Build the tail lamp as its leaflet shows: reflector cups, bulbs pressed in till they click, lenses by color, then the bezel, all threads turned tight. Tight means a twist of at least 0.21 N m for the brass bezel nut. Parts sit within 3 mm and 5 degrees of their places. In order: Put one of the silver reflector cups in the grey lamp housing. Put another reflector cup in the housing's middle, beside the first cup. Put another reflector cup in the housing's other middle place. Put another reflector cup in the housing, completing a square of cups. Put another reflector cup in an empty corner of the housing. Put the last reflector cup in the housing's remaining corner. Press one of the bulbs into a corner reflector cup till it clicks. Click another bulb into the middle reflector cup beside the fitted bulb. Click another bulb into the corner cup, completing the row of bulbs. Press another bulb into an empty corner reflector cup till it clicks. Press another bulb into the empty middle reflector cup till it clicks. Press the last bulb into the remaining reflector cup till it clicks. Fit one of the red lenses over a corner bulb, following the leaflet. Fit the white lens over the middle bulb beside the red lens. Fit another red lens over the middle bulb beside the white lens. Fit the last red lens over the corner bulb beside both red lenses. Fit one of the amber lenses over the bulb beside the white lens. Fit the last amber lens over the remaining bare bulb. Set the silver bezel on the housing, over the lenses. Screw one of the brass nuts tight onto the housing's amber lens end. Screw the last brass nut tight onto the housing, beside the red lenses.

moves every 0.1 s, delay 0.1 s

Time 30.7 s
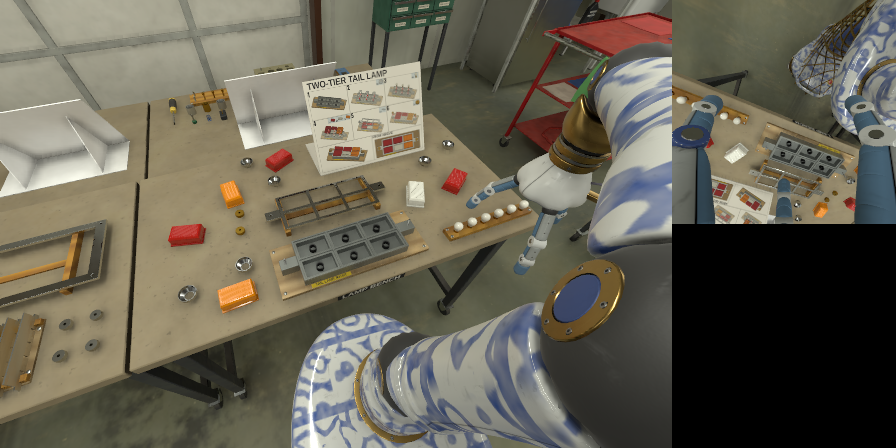C553 R580599324500600500403500474142t500418647i571541647m429541647e536530256

hold
R500497500t500506500i495497500m505497500
R500492500t500512500i490494500m510494500
R500492500t500511500i490494500m510494500
Rt500509499i491495499m509495499
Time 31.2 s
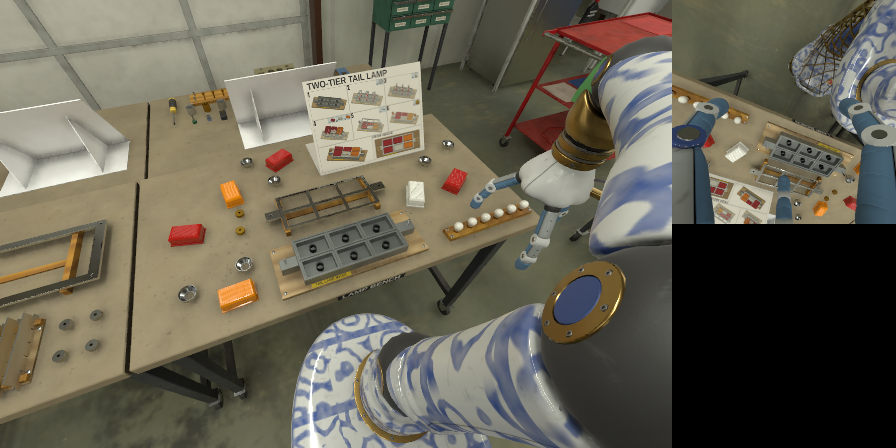C553 R580597324500600500403500474130t500427647i563536647m437536647e536530256

R500499500t500506500i491495500m509495500
Rt500505500i490495500m510495500
Rt500506500i490494500m510494500
Rt500507500i490494500m510494500
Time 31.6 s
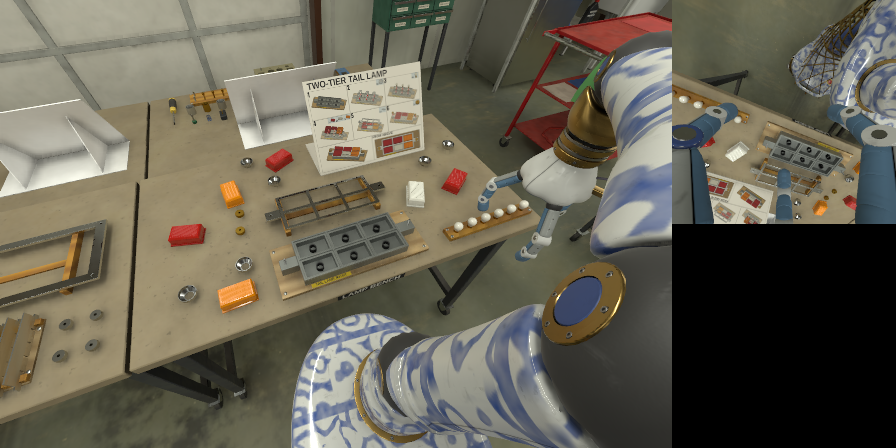C553 R580596324500600500403500474107t500435647i552530647m448530647e536530256

Rt500508500i490494500m510494500
Rt500508500i490494500m510494500
Rt500508500i490494500m510494500 B501506500
Rt500508500i490494500m510494500 B502518500
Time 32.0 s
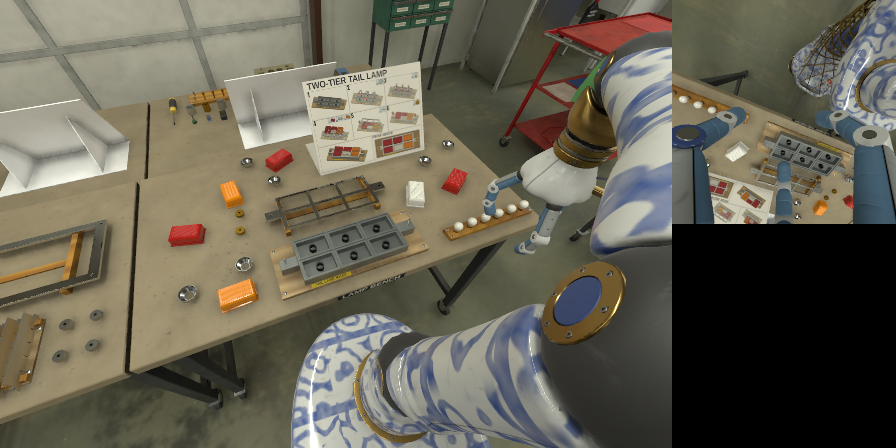C553 R580596324500600500403500474082t500445647i540523647m460523647e536530256

Rt500508500i489494500m511494500 B502531500
Rt500511500i489494500m511494500 B503539500
Rt500512500i489494500m511494500 B504541500
Rt500512500i489494500m511494500 B503538500
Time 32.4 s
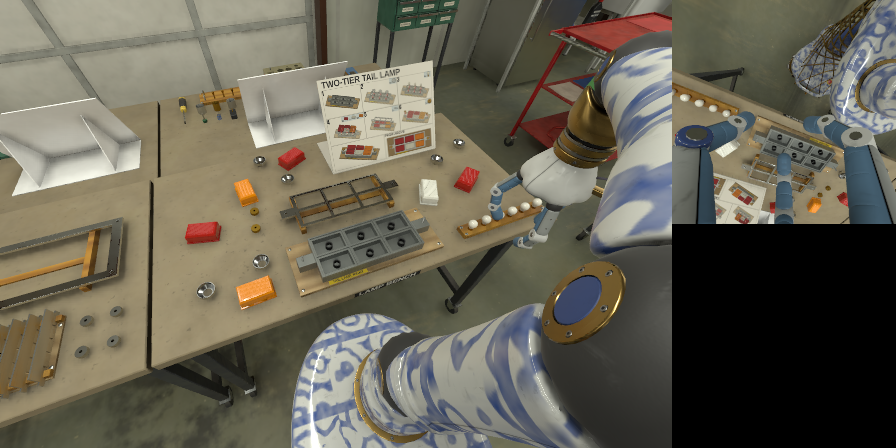C553 R580596324500600500403500474055t500457647i527516647m473516647e538530257

Rt500512500i489493500m511493500 B502532500
Rt500513500i495497500m505497500 B502520500
Rt500513500i495497500m505497500
Rt500513500i496498500m504498500
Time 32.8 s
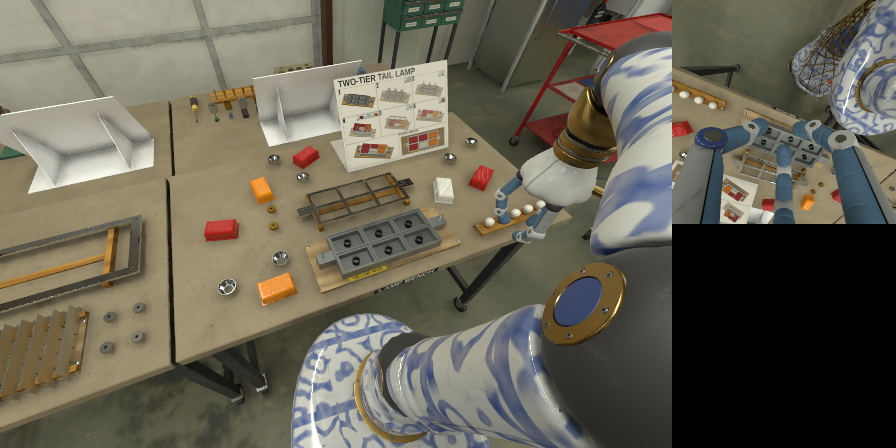C553 R580596324500600500403500474029t500473647i517510647m483510647e537530256

Rt500503499i494496498m506496498
Rt500509495i485491492m515491492
Rt500502499i499499499m501499499
Rt500508497i493496496m507496496
